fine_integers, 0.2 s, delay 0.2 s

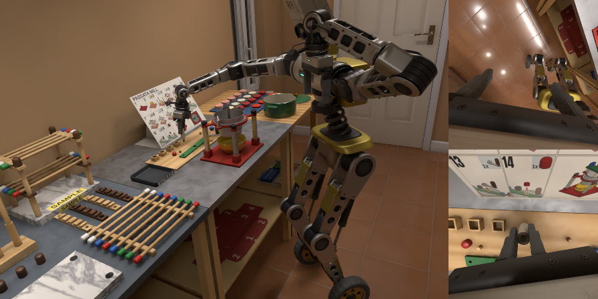R 576 -450 69, 15 -9 -98, -53 -85 0, 20. L 240 300 391, 0 0 -100, -8 -100 0, 110. Base. Camera 762 1197 709, -21 -88 -43, -95 28 -10
57650,-45044,6937,29590,-8565,2591,2041,24003,29951,39061,31385,-1202,-37,11000,0,0,0

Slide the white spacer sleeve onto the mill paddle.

55621,-42447,14061,30284,-6268,2558,28,23995,29957,39062,31384,-1202,-35,11000,-1,2,1
